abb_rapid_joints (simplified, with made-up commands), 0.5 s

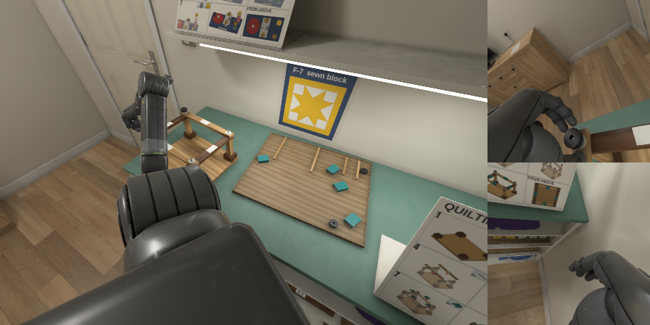R joints 119 101 -112 137 -105 83 -133, 277 -376 204, -25 4 -97, 95 -16 -26, 96, tips 15 -12 123, 21 106 124, 4 106 125, -13 107 122, -28 104 102. L joints -12 43 80 92 -15 -108 50, -16 781 174, -5 6 -100, 72 -69 -8, 33, tips 15 -23 124, 24 -71 125, 6 -71 125, -10 -40 66, -21 -39 59. Torso joints 364. Base. Head 62 46. Camera 28 72 617, 32 61 -72, 88 -47 0
T_ROB_R: MoveAbsJ [118.7,101.2,-112.0,137.2,-105.2,82.7,-133.2], v10, fine, tool0;
T_ROB_R: g_MoveTo 96.0;
T_ROB_R: Set_thumb [15.0,-12.1,123.1];
T_ROB_R: Set_index [21.1,105.7,124.2];
T_ROB_R: Set_middle [4.0,106.3,125.3];
T_ROB_R: Set_ring [-12.5,106.7,121.6];
T_ROB_R: Set_little [-28.1,104.4,102.2];
T_ROB_L: MoveAbsJ [-12.3,42.6,79.8,91.9,-15.4,-107.6,50.3], v10, fine, tool0;
T_ROB_L: g_MoveTo 32.7;
T_ROB_L: Set_thumb [15.2,-23.1,124.4];
T_ROB_L: Set_index [23.9,-70.7,125.1];
T_ROB_L: Set_middle [6.1,-70.9,125.5];
T_ROB_L: Set_ring [-9.7,-40.2,65.8];
T_ROB_L: Set_little [-21.4,-39.4,59.2];
Set_torso [363.9];
Set_base [0.0,0.0,0.0];
Set_head [62.0,45.8];

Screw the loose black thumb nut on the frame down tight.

T_ROB_R: MoveAbsJ [118.7,101.1,-112.1,137.2,-105.2,82.7,-133.2], v10, fine, tool0;
T_ROB_L: MoveAbsJ [-13.0,42.0,80.7,92.8,-13.5,-106.1,47.7], v10, fine, tool0;
T_ROB_L: g_MoveTo 20.8;
T_ROB_L: Set_thumb [15.3,-29.7,124.4];
T_ROB_L: Set_index [23.9,-65.0,125.1];
T_ROB_L: Set_middle [6.1,-62.8,125.6];
T_ROB_L: Set_ring [-9.7,-40.3,66.0];
T_ROB_L: Set_little [-20.9,-39.5,59.3];
Set_base [0.0,0.1,0.0];
